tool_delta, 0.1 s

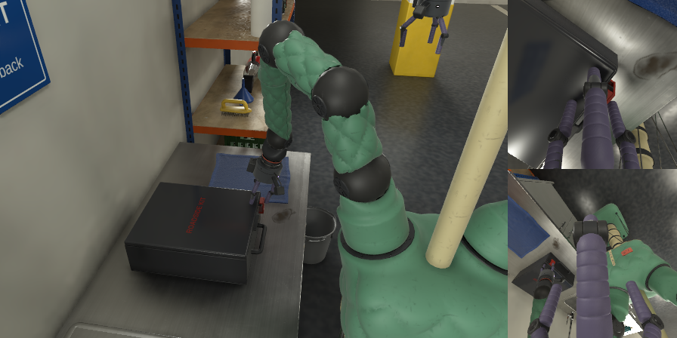R 478 329 1093, 0 100 0, 99 0 -16, 102. L 16 793 998, -25 97 4, 62 13 78, 50. Camera 927, 0 56 83, 100 0 0

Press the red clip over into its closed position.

R500499500 L497500509499499500506
